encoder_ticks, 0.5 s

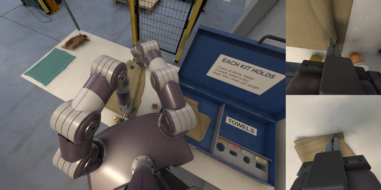R joints 0 71 8 58 -24 33 66, 625 -237 834, 19 -22 -96, -74 -68 1, 7. L joints -47 38 33 112 1 -4 -2, 253 -16 829, 0 0 -100, -74 -67 0, 5. Torso joints 757. Base. Head -20 64. Camera 1 -22 1612, 41 -15 -90, -34 -94 0
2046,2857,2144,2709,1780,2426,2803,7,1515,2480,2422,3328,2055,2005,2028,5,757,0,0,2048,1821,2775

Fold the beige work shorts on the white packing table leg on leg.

2051,2862,2142,2705,1783,2427,2796,12,1512,2482,2425,3328,2049,2000,2037,20,757,0,0,2048,1823,2775
